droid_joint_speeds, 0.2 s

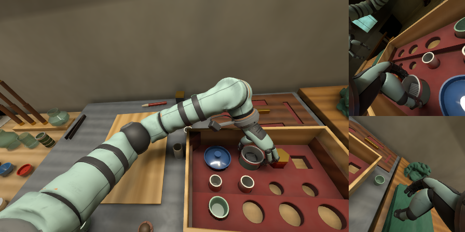R joints 43 103 -13 119 103 -76 64, 520 -362 172, 0 -1 -100, 100 0 0, 46, tips 13 10 104, 18 69 105, 3 69 105. L joints 79 29 -43 87 121 -100 -16, 512 -34 63, 2 -2 -100, 35 94 -2, 55, tips 12 1 104, 18 -66 105, 4 -68 104. Torso joints 121. Base. Head 25 28. Camera 234 38 466, 62 38 -69, 41 -90 -13

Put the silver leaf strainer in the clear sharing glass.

[0.00, 0.00, 0.00, 0.00, 0.00, 0.00, 0.00, 0.43, 0.000, 0.000, 0.000, 0.000, 0.000, 0.000, 0.000, 0.000, 0.000, 0.00, 0.00, 0.00, -0.02, 0.00, 0.00, -0.02, 0.29, 0.000, 0.011, 0.000, 0.003, -0.017, 0.000, 0.000, -0.005, 0.000, 0.000, 0.000, 0.000, 0.00, 0.00, 0.00]
